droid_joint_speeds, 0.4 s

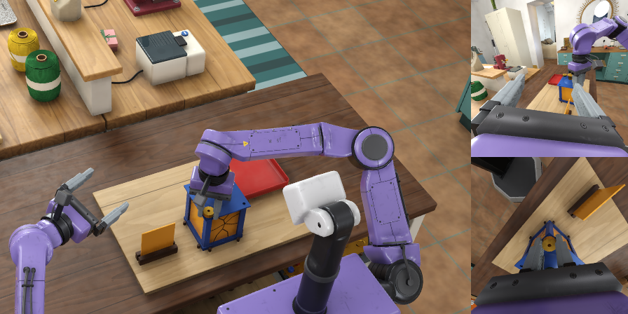R joints 132 13 71 91 100 101 -107, 432 20 158, 0 0 -100, 58 81 0, 26. L joints 146 97 59 116 -8 -59 126, 457 266 308, 43 -90 -7, -87 -40 -29, 94. Torso joints 642. Camera -581 657 1566, 58 -39 -71, -47 -88 10

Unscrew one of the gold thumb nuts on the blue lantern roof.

[-0.07, 0.03, 0.08, 0.01, -0.11, 0.07, -1.87, 0.87, 0.00, 0.00, 0.00, 0.00, 0.00, 0.00, 0.00, 0.00, 0.000]
